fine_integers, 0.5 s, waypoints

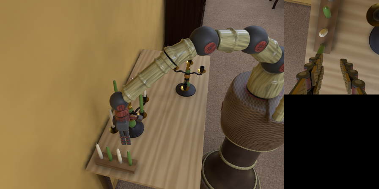R 643 449 243, -1 -1 -100, 31 -95 0, 34. Base. Camera 301 1000 1177, 28 -66 -70, -94 -35 -5
64263,44853,24347,30985,4909,-217,3358,0,0,0

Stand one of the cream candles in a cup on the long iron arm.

68574,49248,22801,30950,5553,-14,3357,-1,7,-1
